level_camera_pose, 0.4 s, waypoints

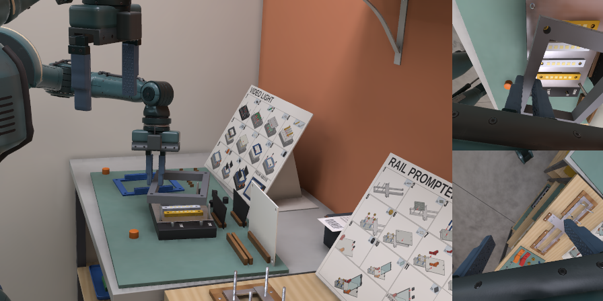R -156 175 869, 0 100 0, 37 0 93, 110. L -149 502 1460, 1 98 -18, 100 -1 -2, 15. Base. Camera 620, 1 28 96, 100 -4 0
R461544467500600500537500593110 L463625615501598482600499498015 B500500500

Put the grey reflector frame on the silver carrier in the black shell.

R461544467500600499536500593110 L462628620505598479598500522000
